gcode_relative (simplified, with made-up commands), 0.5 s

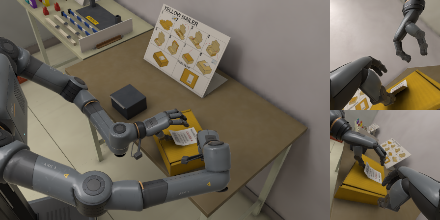R 690 -225 956, 7 19 -98, 29 94 21, 33, tips 17 22 123, 26 72 124, 6 71 124, -15 72 121. L 639 -106 948, 73 8 -68, -67 -8 -73, 64, tips 17 -6 123, 27 -86 125, 6 -86 124, -16 -86 121. Base. Camera 378 -811 1833, 20 67 -72, 96 -29 0

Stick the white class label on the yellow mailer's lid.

T1 G91 G1 X0.0 Y0.0 Z0.0 A0.0 B0.0 C0.0 S33.0
T2 G91 G1 X3.6 Y0.7 Z-8.9 A-1.4 B10.7 C-0.2 S63.7
